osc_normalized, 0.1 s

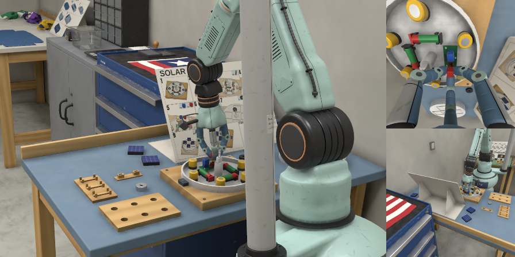R 384 -101 75, -9 -14 -99, 79 -61 2, 9, tips 0 -15 146, 11 7 147, -9 5 146. Base. Camera -664 842 655, 73 -60 -34, -62 -78 4

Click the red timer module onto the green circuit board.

[0.003, -0.001, -0.010, 0.002, -0.004, -0.002, 1.00, 0.000, 0.000, 0.000, 0.000, 0.000, 0.000, 0.000, 0.000, 0.000, 0.000, 0.000, 0.000]
